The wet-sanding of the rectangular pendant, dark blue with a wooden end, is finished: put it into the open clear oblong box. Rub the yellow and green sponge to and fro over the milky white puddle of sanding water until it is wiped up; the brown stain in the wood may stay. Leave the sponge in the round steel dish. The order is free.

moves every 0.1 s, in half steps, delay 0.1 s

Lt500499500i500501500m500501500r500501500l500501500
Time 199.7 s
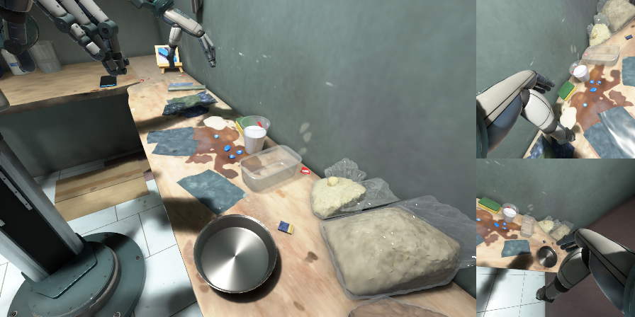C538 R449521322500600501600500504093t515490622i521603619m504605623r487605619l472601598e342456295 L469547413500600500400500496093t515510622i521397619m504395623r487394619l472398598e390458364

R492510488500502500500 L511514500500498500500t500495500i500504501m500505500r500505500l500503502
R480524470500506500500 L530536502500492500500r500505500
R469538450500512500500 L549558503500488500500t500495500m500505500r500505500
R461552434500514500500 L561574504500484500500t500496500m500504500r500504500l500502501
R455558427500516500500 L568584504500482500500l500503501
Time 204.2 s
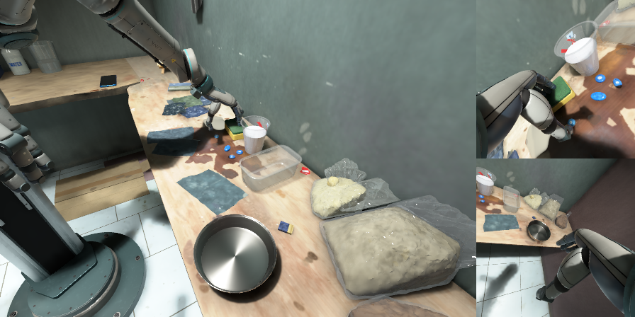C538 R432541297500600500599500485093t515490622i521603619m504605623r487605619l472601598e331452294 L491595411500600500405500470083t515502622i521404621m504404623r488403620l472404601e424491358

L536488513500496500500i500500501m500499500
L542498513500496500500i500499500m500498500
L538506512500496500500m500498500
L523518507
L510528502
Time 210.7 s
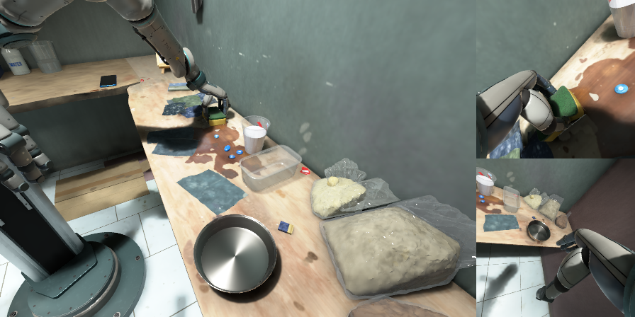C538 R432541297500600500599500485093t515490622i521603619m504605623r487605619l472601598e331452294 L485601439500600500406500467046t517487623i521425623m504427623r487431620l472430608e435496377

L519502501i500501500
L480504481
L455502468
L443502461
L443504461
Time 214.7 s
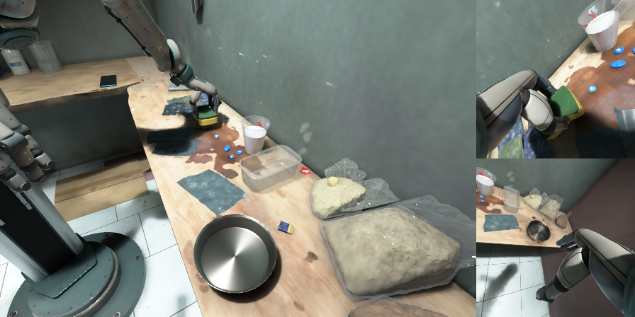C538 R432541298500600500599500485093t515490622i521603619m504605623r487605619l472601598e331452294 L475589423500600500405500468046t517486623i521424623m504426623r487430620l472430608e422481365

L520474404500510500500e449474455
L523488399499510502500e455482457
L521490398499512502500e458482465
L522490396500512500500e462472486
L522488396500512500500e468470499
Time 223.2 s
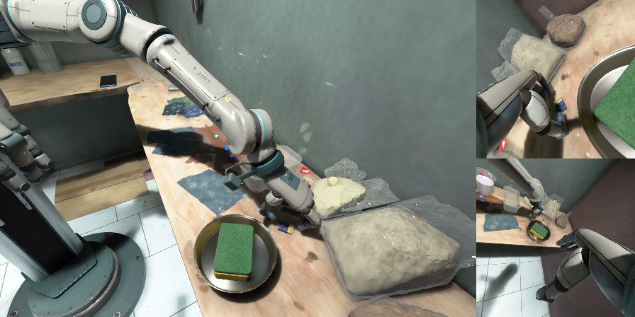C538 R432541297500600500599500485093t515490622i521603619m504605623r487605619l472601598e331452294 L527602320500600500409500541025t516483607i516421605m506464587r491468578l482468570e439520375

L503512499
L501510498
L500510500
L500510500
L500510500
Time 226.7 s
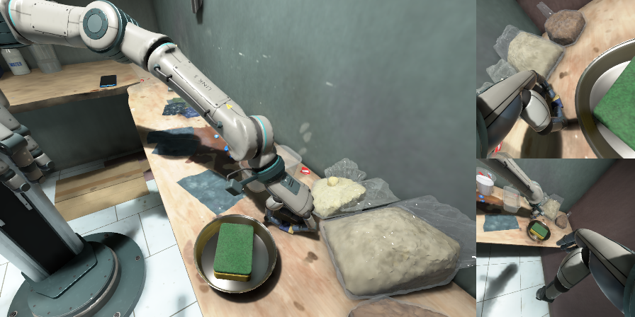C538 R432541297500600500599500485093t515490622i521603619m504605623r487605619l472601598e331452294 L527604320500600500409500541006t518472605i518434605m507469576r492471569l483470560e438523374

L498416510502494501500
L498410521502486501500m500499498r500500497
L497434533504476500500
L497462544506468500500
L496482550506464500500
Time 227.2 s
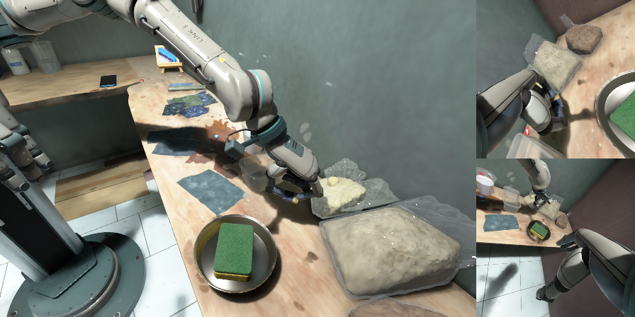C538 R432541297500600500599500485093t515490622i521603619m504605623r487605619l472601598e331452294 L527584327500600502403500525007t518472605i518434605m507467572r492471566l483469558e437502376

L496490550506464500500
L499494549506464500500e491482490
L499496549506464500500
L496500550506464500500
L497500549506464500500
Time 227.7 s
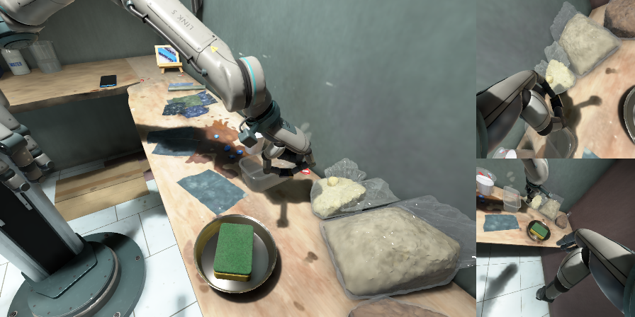C538 R432541297500600500599500485093t515490622i521603619m504605623r487605619l472601598e331452294 L526582341499600506400499490007t518472605i518434605m507467572r492471566l483469558e433495373

L497504549506464500500
L495508548506464500500
L495510548506464500500
L497508544506468500500
L499506534504474502500
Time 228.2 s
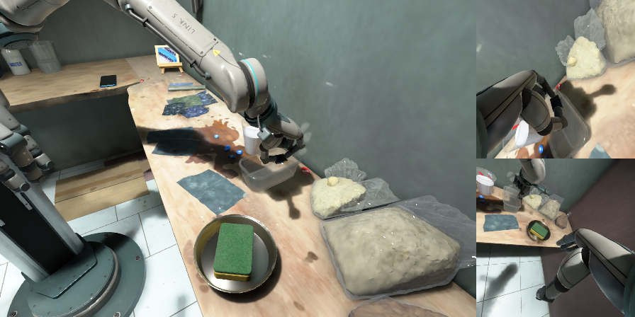C538 R432541297500600500599500485093t515490622i521603619m504605623r487605619l472601598e331452294 L525584353496599510408500460007t518472605i518434605m507467572r492471566l483469558e433496370

L499504523502482501500
L499502513
hold
L500500500502500501500
hold
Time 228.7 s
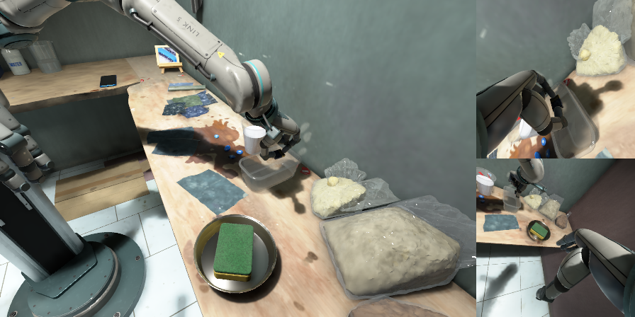C538 R432541297500600500599500485093t515490622i521603619m504605623r487605619l472601598e331452294 L525585358494599511413500451007t518472605i518434605m507467572r492471566l483469558e433498370

hold
L500524500
L500548500500498500500
L500560500
L501558498
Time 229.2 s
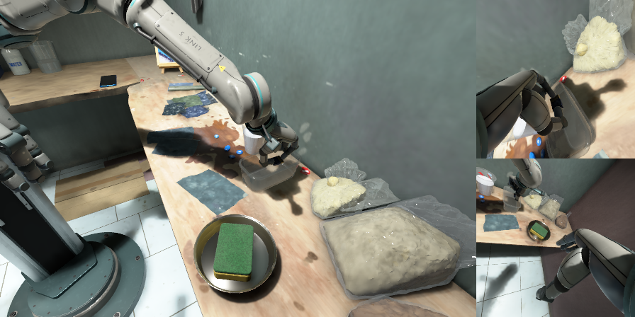C538 R432541297500600500599500485093t515490622i521603619m504605623r487605619l472601598e331452294 L525593357494599511414500450007t518472605i518434605m507467572r492471566l483469558e435504368

L500546500
L499532502
L500526500
L500522500
L500514500
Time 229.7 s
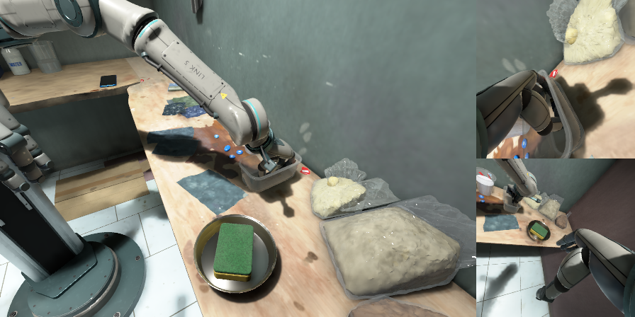C538 R432541297500600500599500485093t515490622i521603619m504605623r487605619l472601598e331452294 L525603357494599511414500450007t518472605i518434605m507467572r492471566l483469558e435511367

hold
hold
hold
Lt499498499i500503499r500500499
Lt501500500i500499500r500500501l501500500
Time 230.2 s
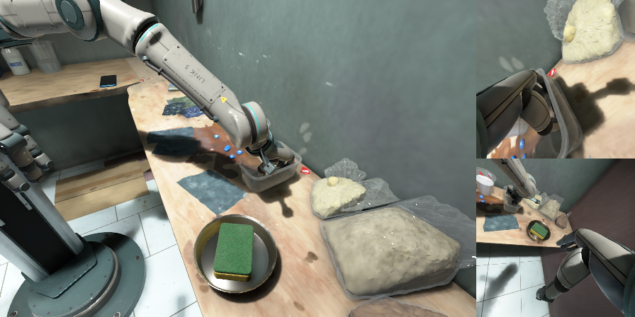C538 R432541297500600500599500485093t515490622i521603619m504605623r487605619l472601598e331452294 L525603357494599511414500450007t518472605i518434605m507467572r492471566l483469558e435512367

Lt500502500i500498500r499500500l500500499
Lt500505501i500496500r500500499l499500500
Lt499507501i499492500m500499505r500500503l500500503
Lt499505500m500498508r500500505l500500505
Lm500498509r500500506l500499509
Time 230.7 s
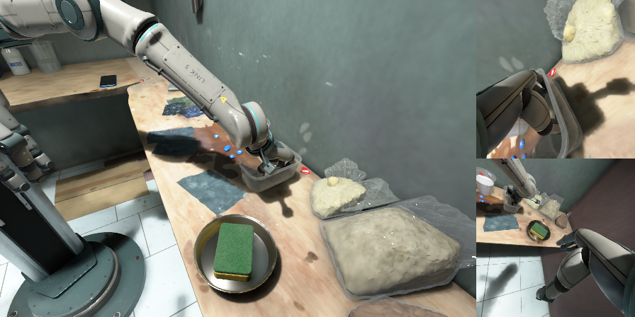C538 R432541297500600500599500485093t515490622i521603619m504605623r487605619l472601598e331452294 L525603357494599511414500450017t517479605i517427605m507466577r492471569l482469560e435512367

Lm499498508r500500505l500499505
L500486500m499498506r500499503l500498504e501488507
L500462500m500499504r500499503l500499502e498468510
L500434500l500499503e494450510
L498412499m500499502r500499502l500500502
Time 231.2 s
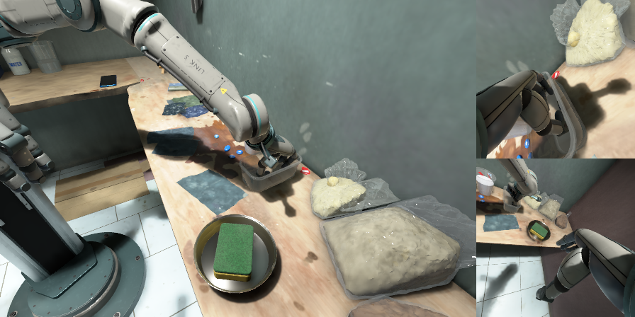C538 R432541297500600500599500485093t515490622i521603619m504605623r487605619l472601598e331452294 L525598357494599511414500450019t517479605i517425605m506464585r492470575l482467567e435508368

L485402505r499498502l500500504
L464408513l500500503
L443420522l500500501
L431430525l500500501e448402521
L433446524
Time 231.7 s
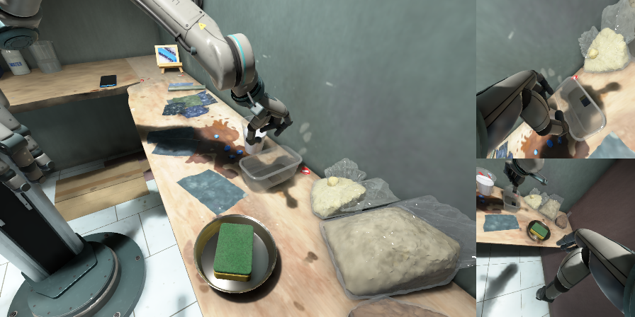C538 R432541297500600500599500485093t515490622i521603619m504605623r487605619l472601598e331452294 L514572362495599511413501450020t517479605i517425605m506463587r491468578l482468570e425480373

L448460520
L469478513
L489492506
hold
hold
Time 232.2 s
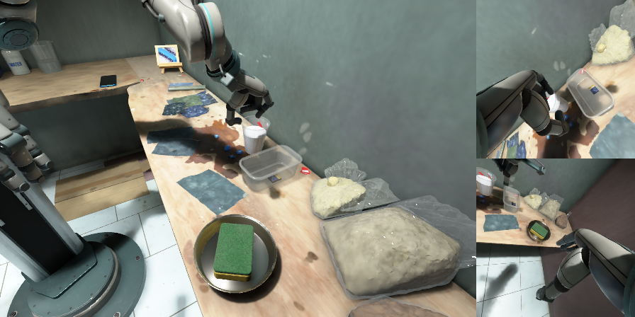C538 R432541297500600500599500485093t515490622i521603619m504605623r487605619l472601598e331452294 L507566365494599511413500450020t517479605i517425605m506463587r491468578l481468571e419472375

hold
hold
hold
hold
hold
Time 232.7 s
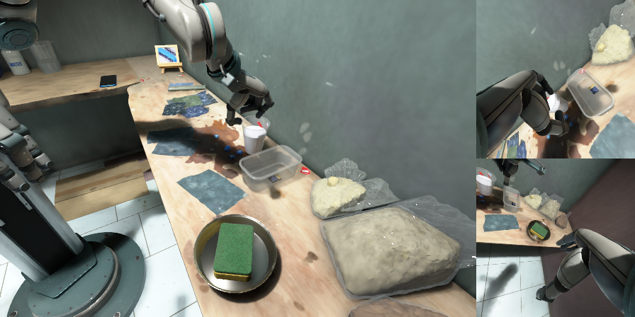C538 R432541297500600500599500485093t515490622i521603619m504605623r487605619l472601598e331452294 L507566365494599511413500450020t517479605i517425605m506463587r491468578l481468571e419472375

hold
hold
hold
hold
hold
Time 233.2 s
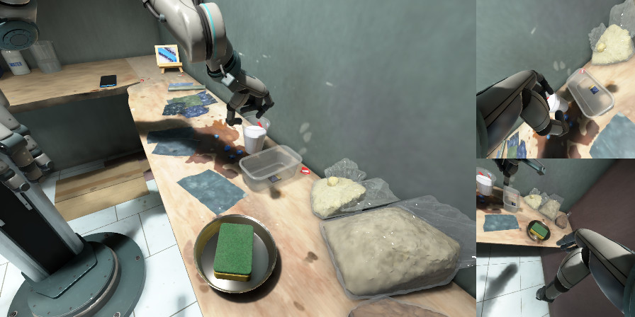C538 R432541297500600500599500485093t515490622i521603619m504605623r487605619l472601598e331452294 L507566365494599511413500450020t517479605i517425605m506463587r491468578l481468571e419472375

hold
hold
hold
hold
hold
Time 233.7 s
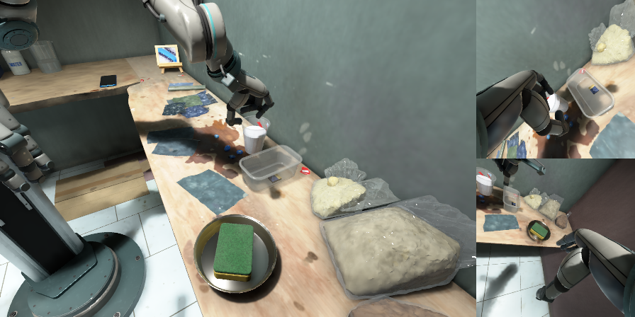C538 R432541297500600500599500485093t515490622i521603619m504605623r487605619l472601598e331452294 L507566365494599511413500450020t517479605i517425605m506463587r491468578l481468571e419472375

done
